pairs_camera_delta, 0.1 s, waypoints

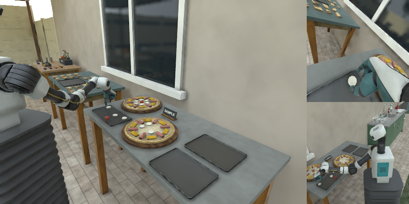R -362 2 1467, -13 91 39, 27 -35 90, 30, tips 15 16 125, 15 78 126, 7 44 74, -10 40 66, -21 39 60. Base. Camera 585, 0 -93 -36

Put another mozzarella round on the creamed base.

position x=+2 y=+1 z=+0 rotation rx=-0.2 ry=-0.2 rz=-0.3 grip=+1 thumb thumb_x=+0 thumb_y=+0 thumb_z=+0 index index_x=+0 index_y=+0 index_z=+0 middle middle_x=+0 middle_y=+0 middle_z=-1 ring ring_x=+0 ring_y=+0 ring_z=+0 little little_x=+0 little_y=+0 little_z=+0 | base forward=+0 left=+0 turn_left=+0.0
